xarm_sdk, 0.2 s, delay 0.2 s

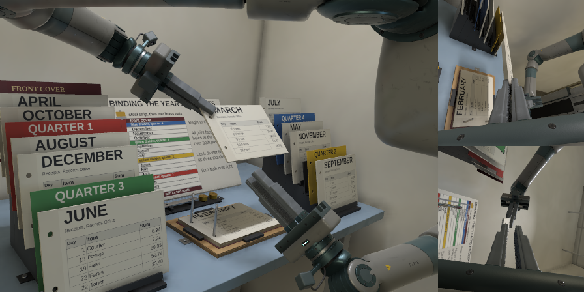R 364 95 165, 75 36 56, -57 -8 82, 14. L 522 121 279, -41 -77 -50, -69 -10 72, 4. Base. Camera -177 580 383, 80 -57 -21, -56 -82 10
right.set_servo_cartesian([363.9, 94.6, 165.2, 55.5, 8.3, 109.8])
right.set_gripper_position(91)
left.set_servo_cartesian([522.4, 120.8, 278.9, 124.5, -28.9, -46.2])
left.set_gripper_position(25)
base.move(0.0, 0.0, 0.0)

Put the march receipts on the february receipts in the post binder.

right.set_servo_cartesian([386.9, 105.7, 183.0, 55.5, 8.2, 109.7])
left.set_servo_cartesian([491.2, 141.1, 257.9, 116.8, -23.8, -43.2])
left.set_gripper_position(0)
base.move(-0.1, 0.2, 0.0)
